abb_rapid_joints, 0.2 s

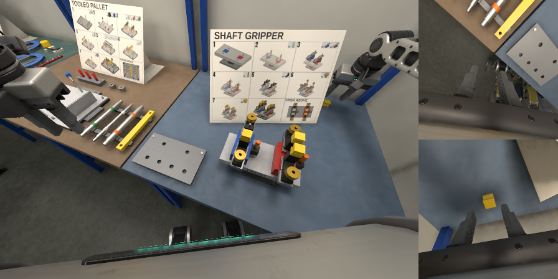R joints 82 58 -88 47 86 -70 19, 545 -566 58, 22 -12 -97, 49 87 0, 46. L joints 101 72 -85 124 -79 100 -126, 345 284 187, 0 0 -100, 2 -100 0, 36. Torso joints 384. Base. Head -6 54. Camera 112 -7 426, 58 -6 -81, -10 -100 0
T_ROB_R: MoveAbsJ [81.8,58.2,-87.9,46.9,85.5,-69.6,19.0], vmax, fine, tool0;
T_ROB_R: g_MoveTo 45.5;
T_ROB_L: MoveAbsJ [100.8,71.9,-85.4,123.9,-78.9,100.2,-125.8], vmax, fine, tool0;
T_ROB_L: g_MoveTo 35.7;
Set_torso [383.5];
Set_base [0.0,0.0,0.0];
Set_head [-5.7,54.4];

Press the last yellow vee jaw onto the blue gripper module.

T_ROB_R: MoveAbsJ [81.4,57.9,-88.7,46.8,85.9,-68.3,18.7], vmax, fine, tool0;
T_ROB_L: MoveAbsJ [100.4,72.0,-85.6,124.1,-79.2,99.9,-125.8], vmax, fine, tool0;
Set_torso [386.2];
Set_base [-0.1,0.0,0.0];
Set_head [-5.7,54.2];
